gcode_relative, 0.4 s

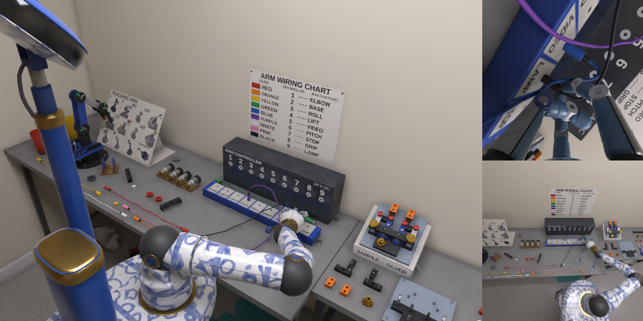R 665 -58 875, 87 32 -38, 35 13 93, 14, tips 0 28 101, 7 1 143, -9 1 144. Base. Camera -380 -597 1841, 67 52 -53, 62 -79 1

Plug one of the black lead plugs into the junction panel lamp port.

G91 G1 X0.0 Y0.0 Z0.0 A0.0 B0.0 C0.0 S27.2
M100 (index) 28.1 11.0 11.4
M100 (middle) -28.8 10.4 11.0
